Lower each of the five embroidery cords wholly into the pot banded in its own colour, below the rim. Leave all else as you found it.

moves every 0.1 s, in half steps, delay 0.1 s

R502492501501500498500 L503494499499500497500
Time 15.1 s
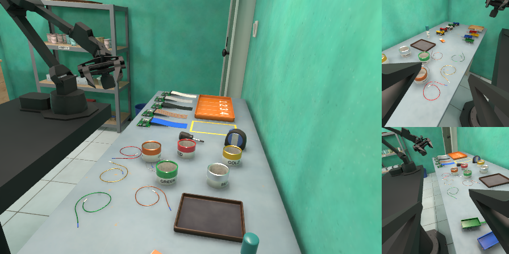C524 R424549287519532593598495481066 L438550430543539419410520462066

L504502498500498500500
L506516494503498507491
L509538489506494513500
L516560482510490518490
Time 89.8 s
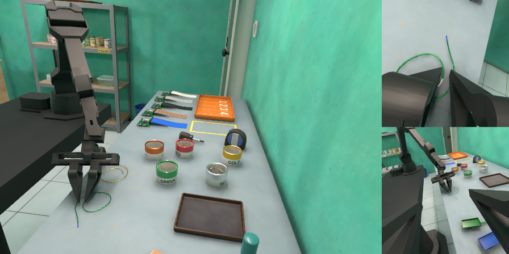C524 R424549287519532593598495482066 L445601354513573433402499481012

L507478488495500497497
L507476488
L506476490495500497506
hold
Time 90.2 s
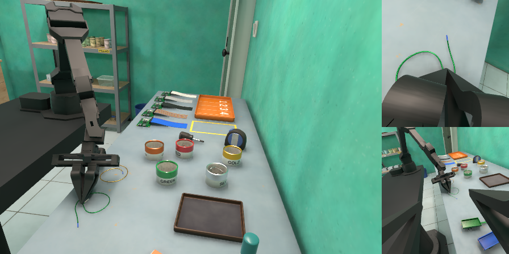C524 R424549287519532593598495482066 L445601354513573433402499481000

hold
L506476490495500497497
hold
L506476490495498497506
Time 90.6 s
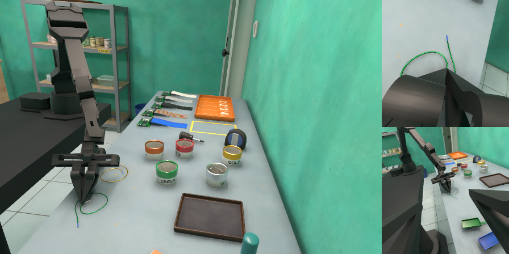C524 R424549287519532593598495482066 L445601354513573433402499481000

hold
hold
L505476491495500497497
L505478491497500498507
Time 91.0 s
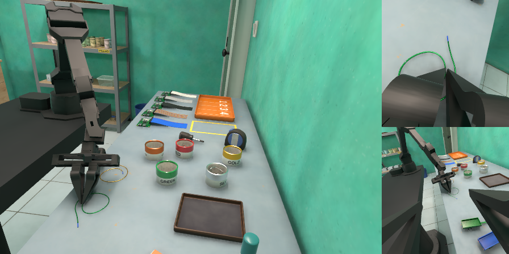C524 R424549287519532593598495482066 L446601354513573433402499480002

L504490493
L505500496498500499500
L504494493497500498500
L504486493497500498500
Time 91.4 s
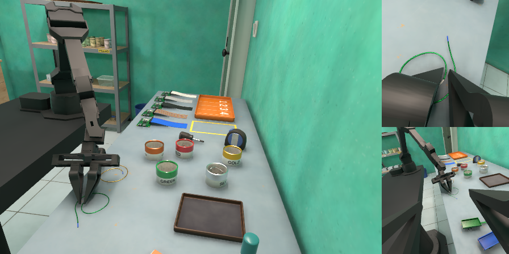C524 R424549287519532593598495482066 L446601354513573433402500480008

L504482493
hold
L504482493497500498497
hold
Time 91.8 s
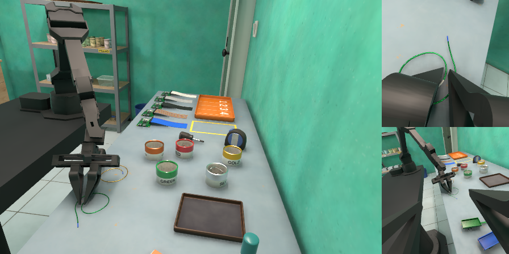C524 R424549287519532593598495482066 L446601353513573433402500480008

hold
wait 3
L508452491493500496500
L511424490490500494500
L513390487488500493500
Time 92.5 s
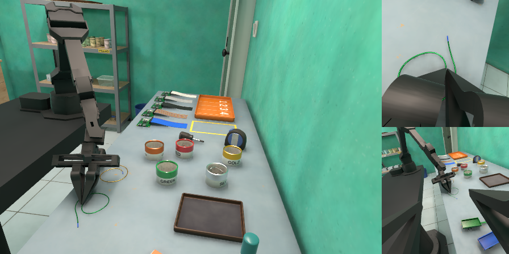C524 R424549287519532593598495482066 L446601354513573433402499480001

L516358484486498492500
L517330487484498492500
L520312491
L519298492485500491500
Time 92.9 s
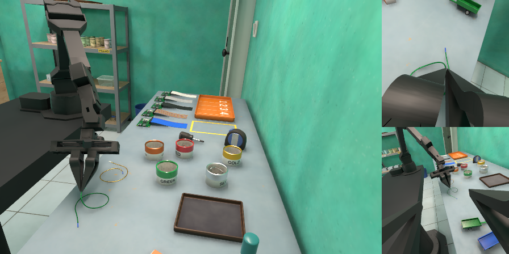C524 R424549287519532593598495482066 L446589353514572432402498478001

L519292495486500489500
L517290499486500489500
L516290505487498490500
L513290510487498490500
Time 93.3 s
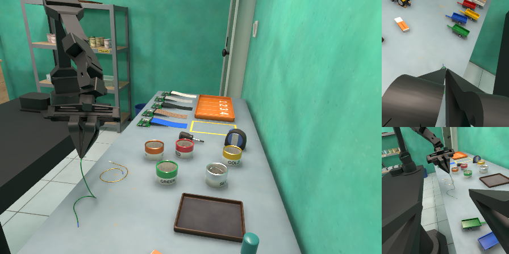C524 R424549287519532593598495482066 L448567353514570430403498478001

L511290513
L509292517489498491500
L512294519489496491500
L514298523488496493500
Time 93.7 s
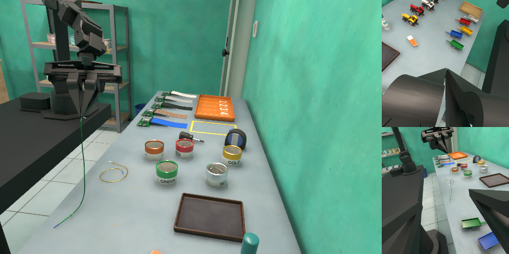C524 R424549287519532593598495482066 L449543355515569429403498477001

L521306527488496493500
L534336530491494495500
L546372532494492494500
L562412537498490496500
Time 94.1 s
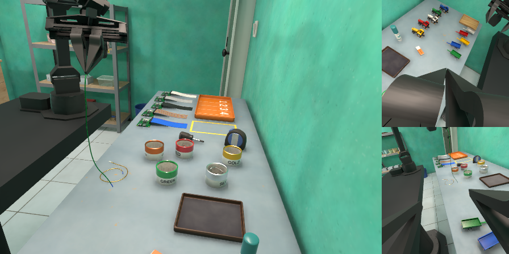C524 R424549287519532593598495482066 L453522357517568429403497474001

L576450541498490499500
L594476550498488499500
L608482558498488499500
L612478565497488498500
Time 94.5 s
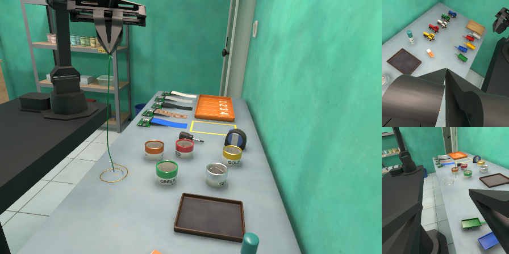C524 R424549287519532593598495482066 L464516364521568430405498469001

L610474569495488497500
L601474565495488497500
L590476559495490497500
L574480547
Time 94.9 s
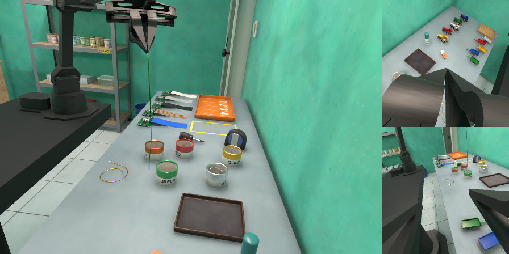C524 R424549287519532593598495482066 L480515373526568431407498464001

L560484536497494498500
L542484528
L527484521
L515482514
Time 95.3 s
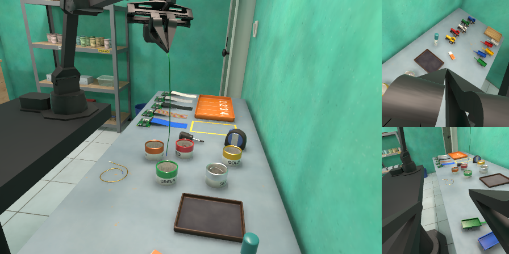C524 R424549287519532593598495482066 L489515379527568432408498461001

hold
hold
L502482501
hold
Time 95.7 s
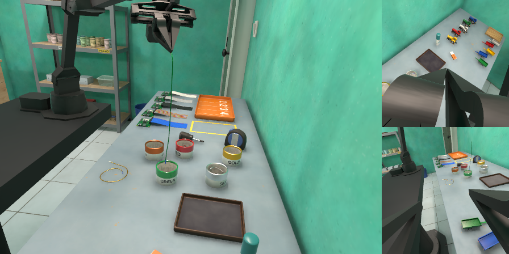C524 R424549287519532593598495482066 L490515380528568432408498460001

hold
hold
hold
hold
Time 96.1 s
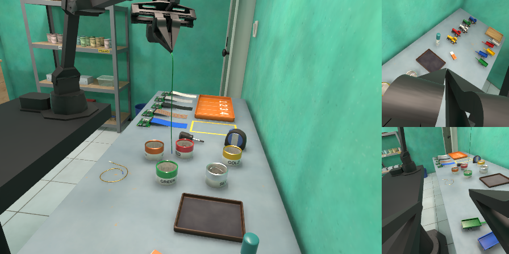C524 R424549287519532593598495482066 L491515380528568432408498460001

hold
hold
hold
hold
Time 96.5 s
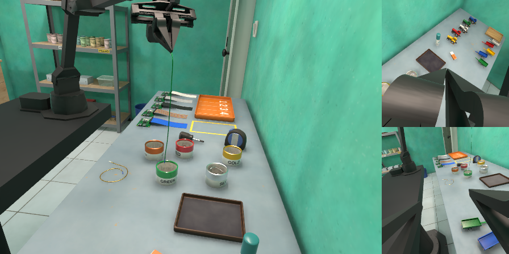C524 R424549287519532593598495482066 L491515380528568432408498460001

hold
hold
hold
hold
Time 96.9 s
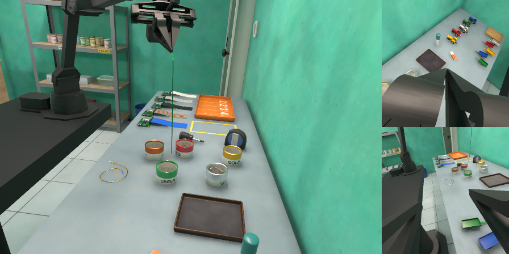C524 R424549287519532593598495482066 L491515380528568432408498460001

hold
hold
hold
hold
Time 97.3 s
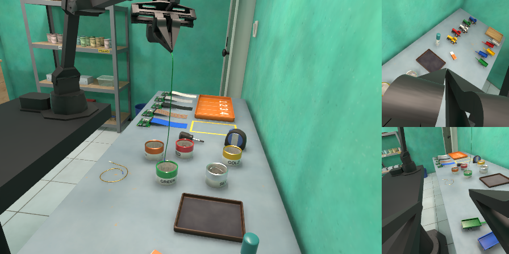C524 R424549287519532593598495482066 L491515380528568432408498460001

hold
hold
hold
hold
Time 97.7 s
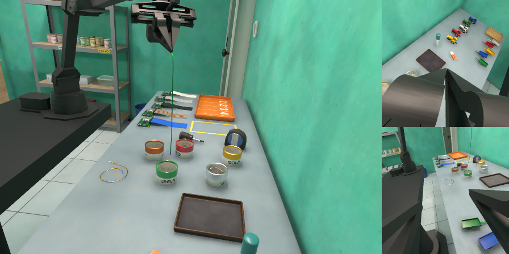C524 R424549287519532593598495482066 L491515380528568432408498460001

hold
hold
L500484500
hold
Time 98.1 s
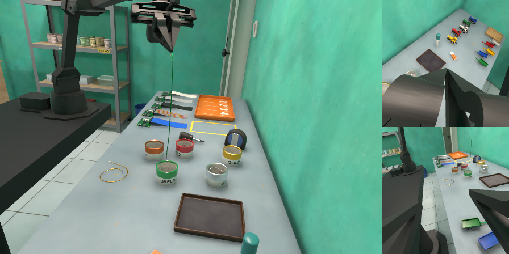C524 R424549287519532593598495482066 L491514380528568432408498460001

hold
hold
hold
hold
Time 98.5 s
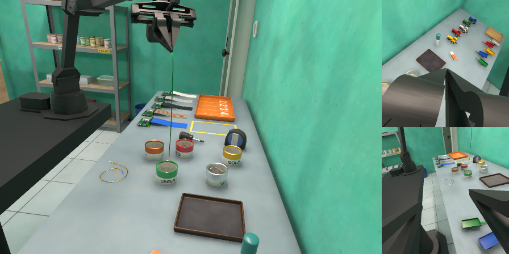C524 R424549287519532593598495482066 L491514380528568432408498460001

hold
hold
hold
L500484500498500496500
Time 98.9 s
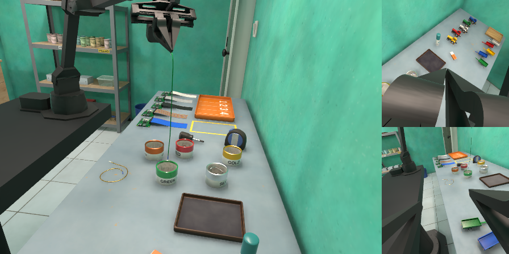C524 R424549287519532593598495482066 L491514380528568432408498460001

hold
hold
hold
hold
